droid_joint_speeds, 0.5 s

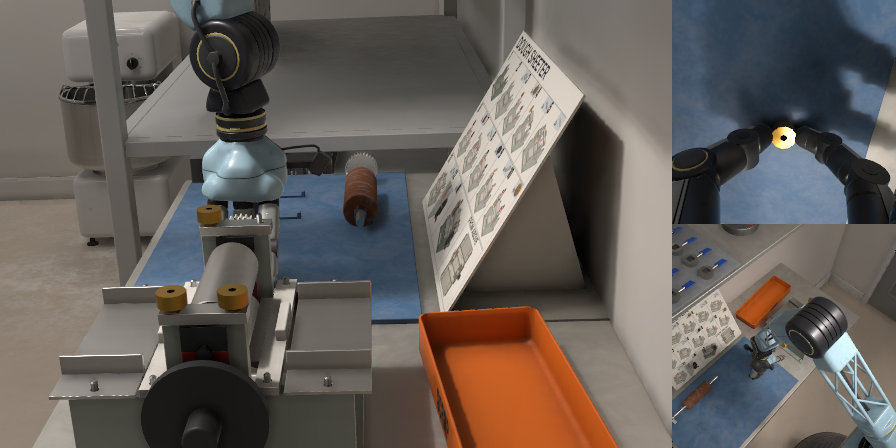R joints -9 43 -10 116 19 23 69, 641 12 31, 0 1 -100, 8 -100 -1, 20, tips 0 -23 176, 30 125 157, 0 20 178, -30 125 157. Torso joints 540. Camera 892 -1083 503, -12 93 -35, 99 12 -4

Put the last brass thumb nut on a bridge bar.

[0.00, 0.00, 0.00, 0.00, 0.00, 0.00, 0.00, 0.99, 0.000, 0.028, -0.011, 0.000, -0.024, 0.019, 0.000, -0.040, -0.019, 0.000, -0.027, 0.021, 0.000]
